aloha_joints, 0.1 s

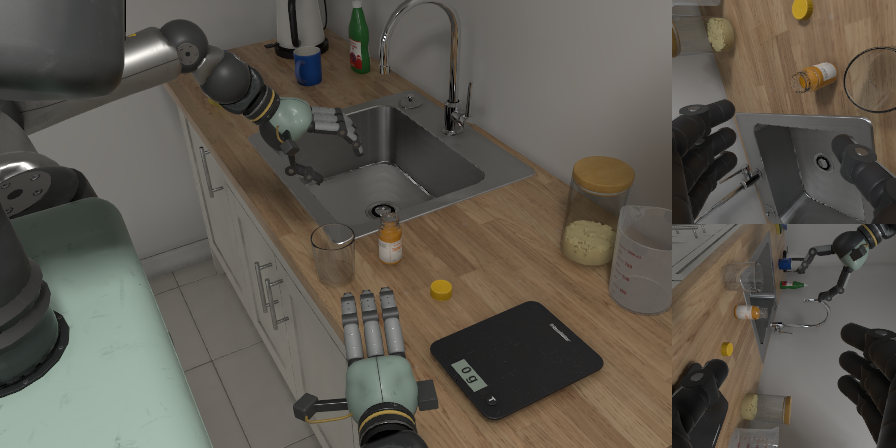R joints 3 13 -48 125 -23 -30 17, 376 204 208, 39 91 -13, -1 15 99, 87, tips 0 -54 145, 23 51 147, 0 51 147, -23 51 147. L joints 101 104 -95 106 -55 7 73, 502 567 237, 65 -15 -74, -68 30 -67, 74, tips 0 47 145, 23 -45 147, 0 -45 147, -23 -45 147. Torso joints 848. Camera 123 -301 790, 32 74 -59, 90 -44 -7
[1.760, 1.820, -1.656, 1.850, -0.951, 0.116, 1.278, 0.59, 0.000, 0.047, 0.145, 0.023, -0.045, 0.147, 0.000, -0.045, 0.147, -0.023, -0.045, 0.147, 0.056, 0.234, -0.841, 2.190, -0.393, -0.517, 0.295, 0.69, 0.000, -0.054, 0.145, 0.023, 0.051, 0.147, 0.000, 0.051, 0.147, -0.023, 0.051, 0.147, 0.848]

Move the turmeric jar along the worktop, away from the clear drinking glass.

[1.768, 1.772, -1.720, 1.784, -0.924, 0.151, 1.612, 0.59, 0.000, 0.046, 0.145, 0.023, -0.045, 0.147, 0.000, -0.045, 0.147, -0.023, -0.045, 0.147, -0.047, 0.158, -0.811, 2.108, -0.353, -0.481, 0.520, 0.69, 0.000, -0.054, 0.145, 0.023, 0.051, 0.147, 0.000, 0.051, 0.147, -0.023, 0.051, 0.147, 0.849]
